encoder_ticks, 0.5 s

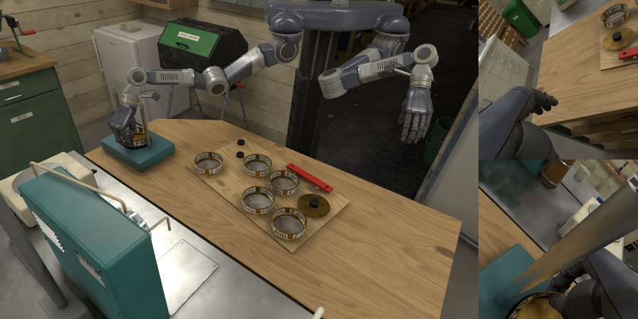R joints 81 69 -21 31 43 -70 -42, 327 -803 956, 0 0 -100, 86 -51 0, 0, tips 13 40 123, 22 49 125, 7 52 125, -10 43 56, -22 42 51. L joints -57 74 67 118 -48 -105 -63, 451 141 1069, 0 0 -100, -94 34 0, 96, tips 15 12 123, 21 -106 124, 4 -106 125, -13 -107 122, -28 -104 102. Torso joints 604. Base. Camera 1277 -480 1593, -79 7 -61, 7 100 2
2970,2834,1811,2405,2543,1253,1568,0,13,40,123,22,49,125,7,52,125,-10,43,56,-22,42,51,1404,2887,2808,3396,1499,858,1331,96,15,12,123,21,-106,124,4,-106,125,-13,-107,122,-28,-104,102,604,0,0,2048

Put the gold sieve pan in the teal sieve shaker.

2966,2833,1811,2396,2542,1261,1566,0,15,49,120,21,44,123,6,47,123,-11,42,56,-21,41,51,1404,2887,2808,3396,1499,858,1331,96,15,12,123,21,-106,124,4,-106,125,-13,-107,122,-28,-104,102,604,0,0,2048
